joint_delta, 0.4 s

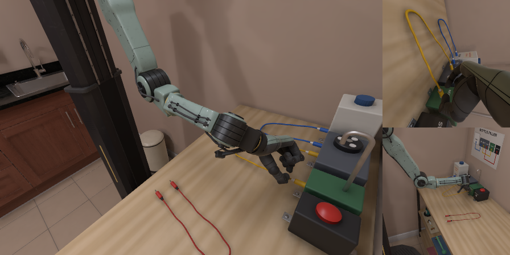R joints 32 23 68 49 -65 -124, 711 -228 77, 61 -26 -75, 39 92 0, 8, tips 22 37 128, 26 75 131, 8 54 80, -14 50 71. Torso joints 795. Base. Camera 580 -653 520, -30 77 -56, 95 30 -9

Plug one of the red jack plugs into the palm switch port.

R546490566432338648500t500500500i498501499m500499509r500498509 B500500500
